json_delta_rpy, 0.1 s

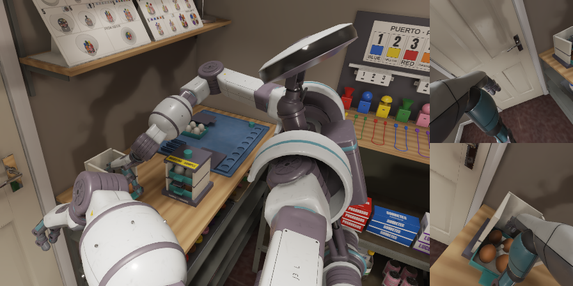R 733 -74 80, 1 1 -100, 96 -27 1, 119, tips 22 -33 140, 30 149 141, 6 149 143. L 547 417 304, 1 0 -100, -100 -1 -1, 119, tips 22 14 152, 30 -130 154, 6 -130 154. Base. Camera 99 837 931, 23 -83 -51, -95 -29 5

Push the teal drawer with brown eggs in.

{"right": {"position": {"x": -20.6, "y": 7.2, "z": 1.9}}}
